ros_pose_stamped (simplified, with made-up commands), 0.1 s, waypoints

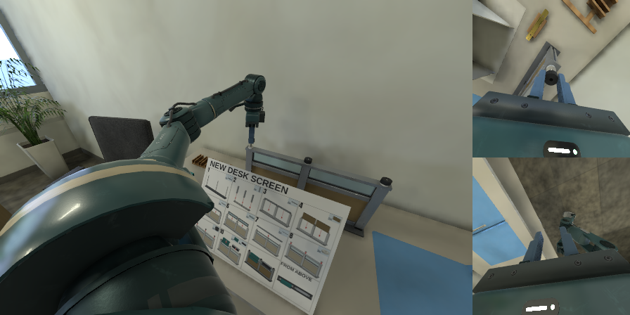R 276 -371 290, 0 0 -100, -96 -28 0, 34. L 491 549 262, 0 0 -100, 66 75 0, 23. Base. Head 55 33. Camera 80 73 582, 48 68 -55, 82 -57 0
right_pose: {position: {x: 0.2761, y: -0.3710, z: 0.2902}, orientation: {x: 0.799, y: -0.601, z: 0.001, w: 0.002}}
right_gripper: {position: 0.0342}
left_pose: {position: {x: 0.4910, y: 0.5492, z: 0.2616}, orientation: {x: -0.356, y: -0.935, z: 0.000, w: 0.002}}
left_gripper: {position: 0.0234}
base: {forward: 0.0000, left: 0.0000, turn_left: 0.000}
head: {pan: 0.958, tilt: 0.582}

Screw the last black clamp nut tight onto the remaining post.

right_pose: {position: {x: 0.2761, y: -0.3707, z: 0.2901}, orientation: {x: 0.801, y: -0.599, z: -0.001, w: 0.003}}
left_pose: {position: {x: 0.4910, y: 0.5492, z: 0.2576}, orientation: {x: -0.362, y: -0.932, z: -0.002, w: 0.004}}
left_gripper: {position: 0.0146}
base: {forward: 0.0000, left: 0.0000, turn_left: -0.001}
head: {pan: 0.960, tilt: 0.582}
